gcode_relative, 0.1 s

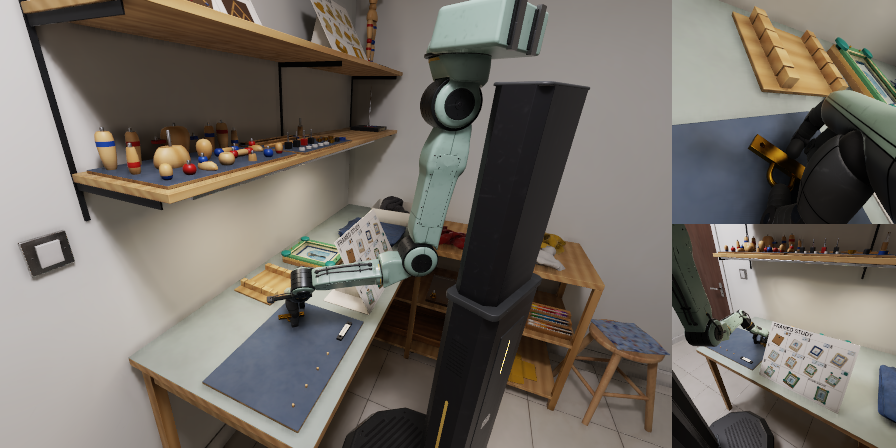R 419 250 8, 0 0 -100, 91 -42 0, 20, tips 22 30 129, 23 83 130, 8 54 76, -14 52 67. Base. Camera -362 717 741, 71 -60 -38, -63 -77 3

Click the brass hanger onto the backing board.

G91 G1 X0.0 Y0.0 Z0.0 A0.0 B0.0 C0.0 S22.6
M100 (thumb) -0.1 -1.6 -0.2
M100 (index) -0.1 1.1 0.1
